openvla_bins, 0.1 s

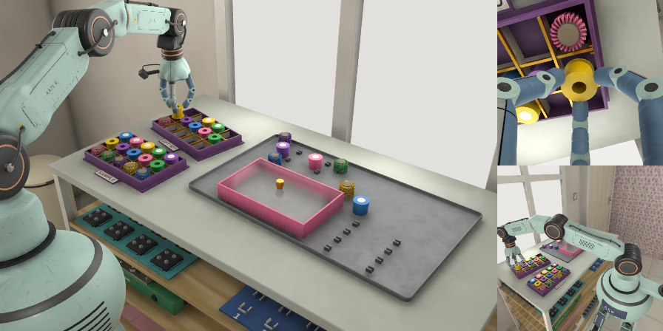R -212 -180 1604, 2 85 52, 9 -52 85, 32, tips 0 -25 146, 22 11 146, -20 12 147. Base. Camera 737, -2 -86 -52

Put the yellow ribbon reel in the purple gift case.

128 132 130 128 128 128 32 128 128 128 128 128 128 128 128 128 128 128 128
